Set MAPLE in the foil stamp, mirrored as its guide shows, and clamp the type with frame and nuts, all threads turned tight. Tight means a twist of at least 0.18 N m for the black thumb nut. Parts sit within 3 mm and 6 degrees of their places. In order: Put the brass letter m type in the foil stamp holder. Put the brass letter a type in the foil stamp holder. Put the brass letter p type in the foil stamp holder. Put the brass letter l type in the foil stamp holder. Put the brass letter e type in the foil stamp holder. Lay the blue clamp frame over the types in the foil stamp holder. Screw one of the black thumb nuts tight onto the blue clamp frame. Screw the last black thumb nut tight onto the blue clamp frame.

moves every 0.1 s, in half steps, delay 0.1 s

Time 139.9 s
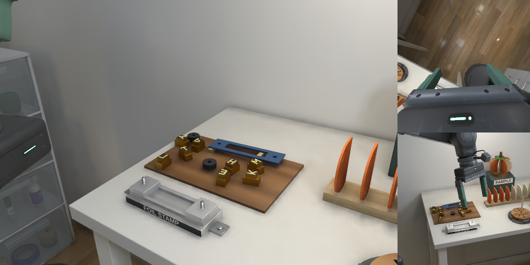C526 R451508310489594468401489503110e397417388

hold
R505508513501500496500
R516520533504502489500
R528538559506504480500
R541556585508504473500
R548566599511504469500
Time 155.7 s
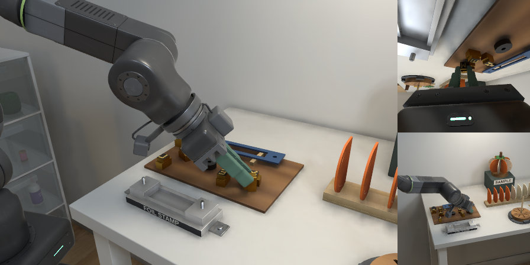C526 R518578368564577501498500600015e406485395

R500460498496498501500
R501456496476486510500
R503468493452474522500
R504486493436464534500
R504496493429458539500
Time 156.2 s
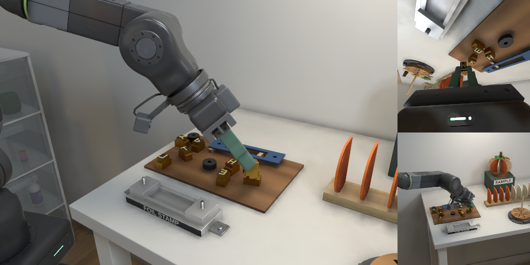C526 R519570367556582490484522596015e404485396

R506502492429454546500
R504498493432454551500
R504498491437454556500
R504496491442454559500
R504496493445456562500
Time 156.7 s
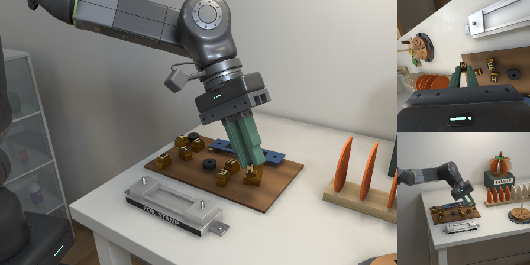C526 R520570365527585455431550552015e417488400

R502496493448458568500
R502496493454460573500
R502500493459464571500
R501520498471476550500
R500538498485488524500
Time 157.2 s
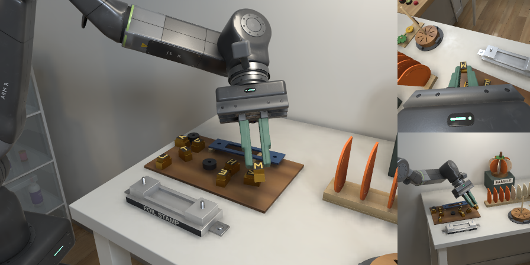C526 R522570363500568426400506506015e435497405

R498540499496496509500
R498534499
R498524500
R498516499500500498510
R498508500500500498508
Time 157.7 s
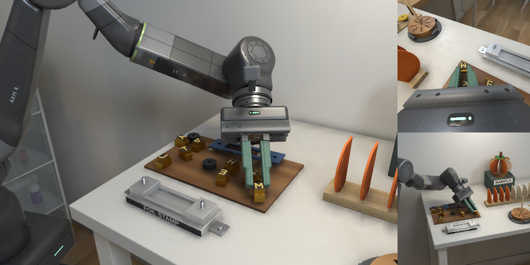C526 R522579363497565424400500503015e442501407

hold
hold
hold
hold
hold
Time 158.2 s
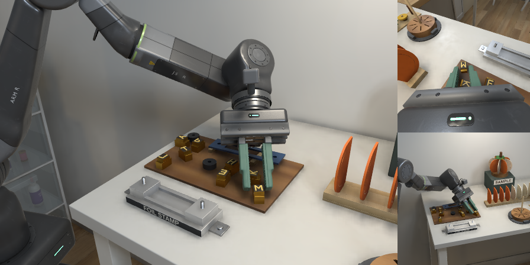C526 R522580363498565424400500503023e442501407

hold
R498498499
hold
R497496497
hold
R498498499
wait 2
R498474500
R498452499503504497506
R497448497516520480500
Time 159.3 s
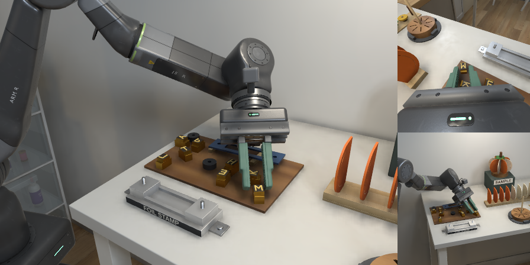C526 R522578363498564424400500503023e441500407

R497462495528540461500
R496482493541560447500
R497498495548574443500
R497504495551584447500
R497504495553590454500
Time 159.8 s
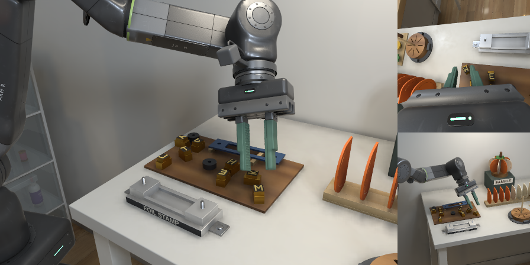C526 R521571362497584446416527547029e435496402

R495502495553594465500
R497502497551594473500
R498506499543580483500
R498510499535560492500
R498510500520534497500
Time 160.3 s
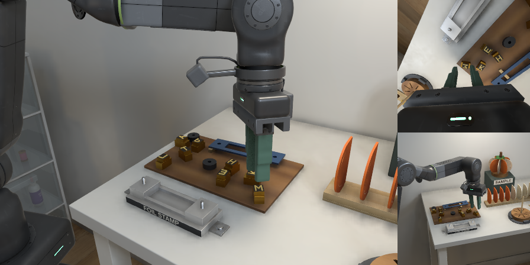C526 R521572361500600491488509599029e434496392

R498506500
hold
R498500500
R498500500
hold
hold
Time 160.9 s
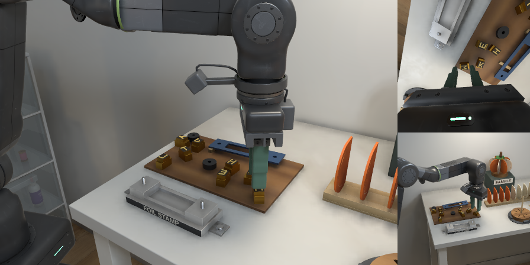C526 R521574361500600500503500600029e435497390

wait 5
R499512502
R499522504
R499526504
R499520502
R498512500
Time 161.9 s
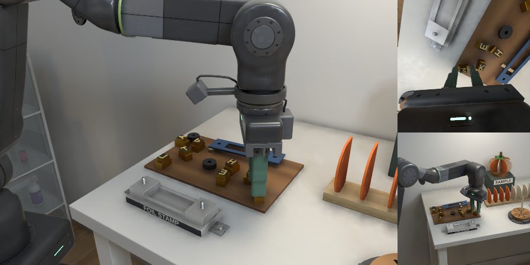C526 R521579362500600500503500600029e436497390

hold
hold
R498498500500500500471
hold
hold
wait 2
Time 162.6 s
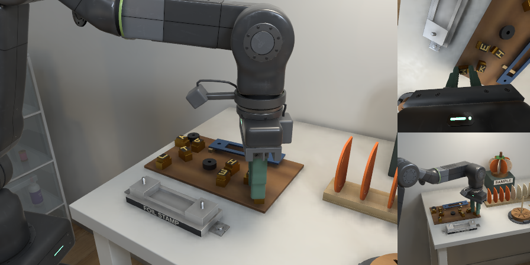C526 R521580362500600500503500600017e436497390

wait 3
R498478499
R498458499500502500500
R489444498500508500500
R474446496500516500500
R439462488500536500500
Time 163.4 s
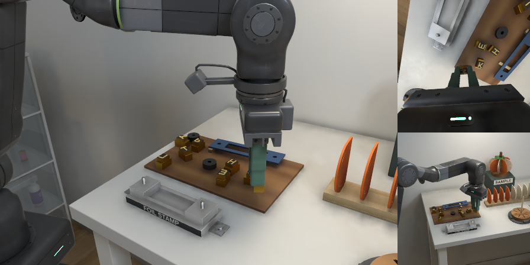C526 R520573361500600500505500600017e434496391

R409486481500556500500
R398496479500562500500
R407500481500558500500
R433508485500542500500
R461514491500524502500
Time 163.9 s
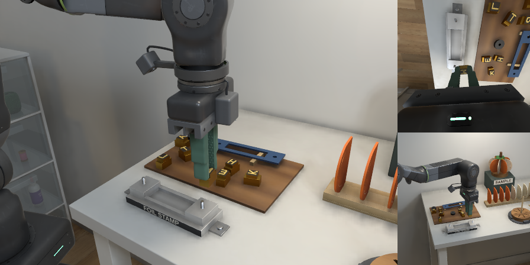C526 R499568357500600500549500587017e416488391

R483512498500510502500
R494506501
R498502500
hold
hold
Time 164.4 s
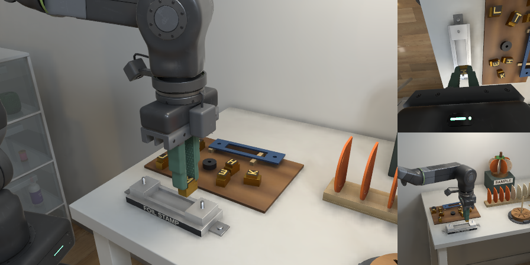C526 R494571356500600500558500581017e413487391

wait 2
R497508497
R496516493
R499520494
R498522499
R498520500
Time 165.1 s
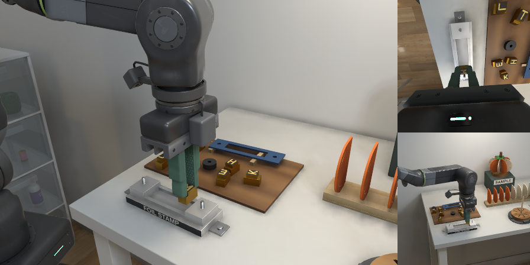C526 R494574355500600500558500581017e414488391

R498514500
R500510500
R500508500
R500504500
hold
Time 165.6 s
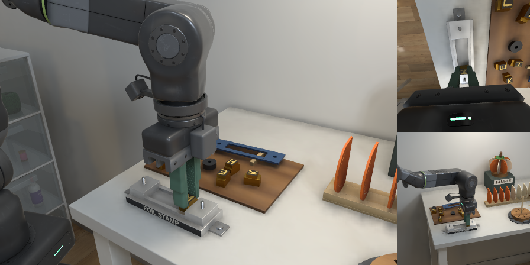C526 R494578355500600500558500581017e415488390

hold
R500500500500500500510
R500500500500500500508
hold
hold
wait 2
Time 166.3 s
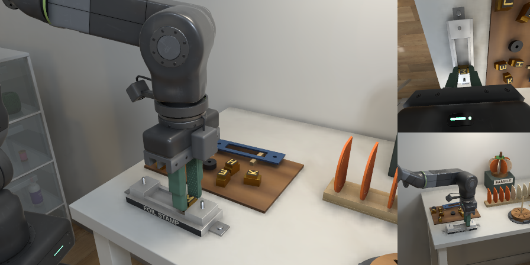C526 R494578355500600500558500581025e415488390

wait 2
R497476503
R496458511500492500504
R493464547500460498500
R491482584500428498500
R488492612500406500500
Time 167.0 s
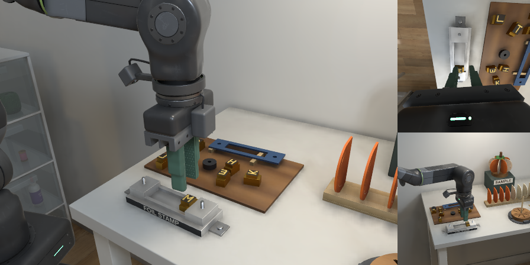C526 R494572361500600500541500591029e412487392

R488498622500396500500
R486500625500394500500
R486498623500394500500
R487500618502398500500
R489500608502408500500
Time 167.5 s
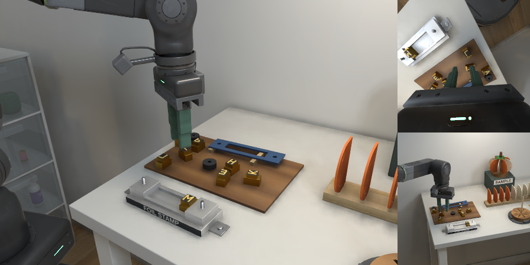C526 R490572393500600499449501586029e403485400

R492506578502434500500
R495510547500460500500
R498510519500482502500
R499506504
R500504498502500500500
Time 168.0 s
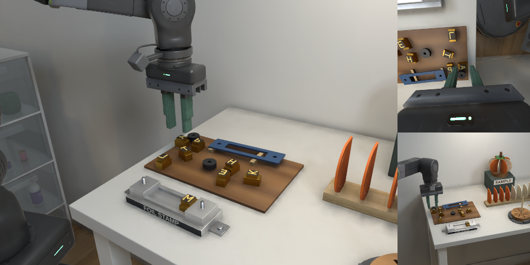C526 R489574408500600500417500556029e402485403

hold
hold
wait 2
R500510500500498500500
R502522500500496500500
R501526498
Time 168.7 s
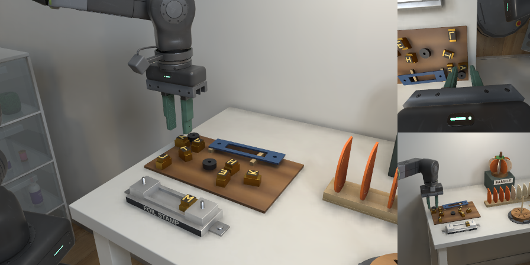C526 R489575408500600500417500556029e402485403

R500522498
hold
R498504500
hold
R500500500500500500471
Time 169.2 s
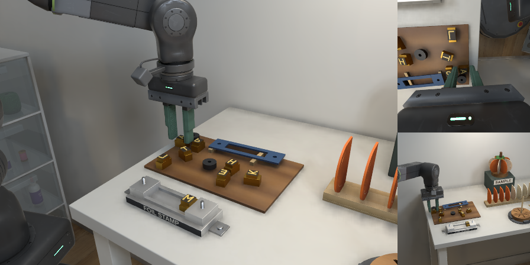C526 R489580408500600500416500555029e404485404

hold
hold
R498498499
hold
hold
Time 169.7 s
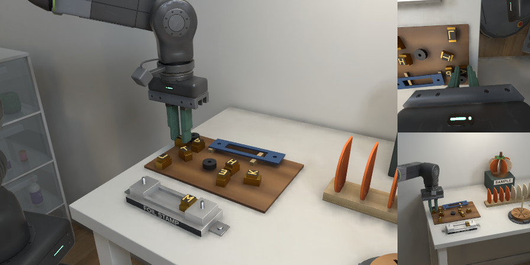C526 R489580408500600500416500555017e404485404

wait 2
R500478500
R500458498500502500500
R499448486500512500500
R498450467500528500500
R501468436500556500500
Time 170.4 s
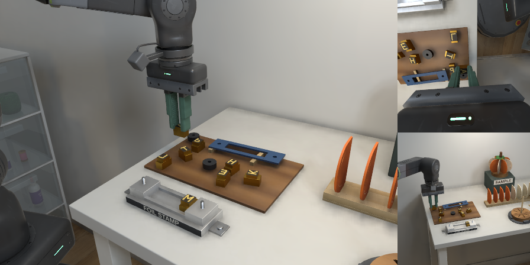C526 R490571406500600500420500560017e402485403

R501488409500582500500
R503498392500596500500
R503500390500600500500
R503500390498600500500
R501500391498600500500
